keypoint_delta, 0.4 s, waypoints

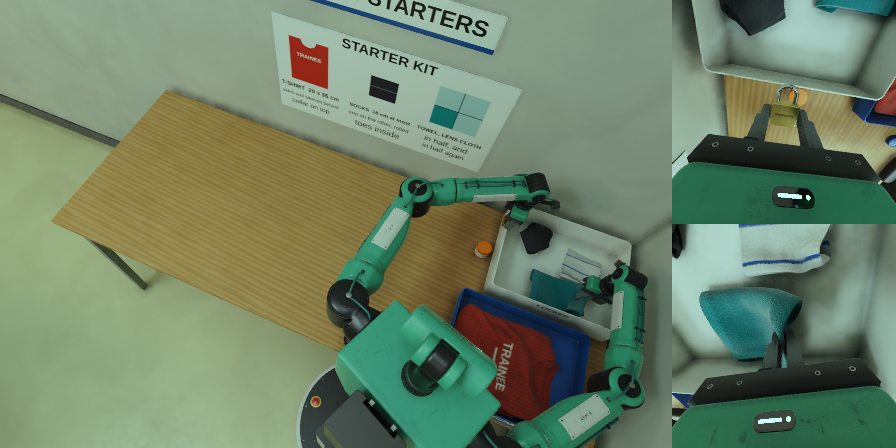R 893 1403 490, -16 98 8, 91 18 -38, 8. L 639 1281 724, 0 100 0, -40 0 -92, 39. Base. Camera 2303, 2 88 48, 100 -3 0

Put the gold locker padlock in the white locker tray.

R511519495517505493510500496 L500500500504499509496499492 B500500500
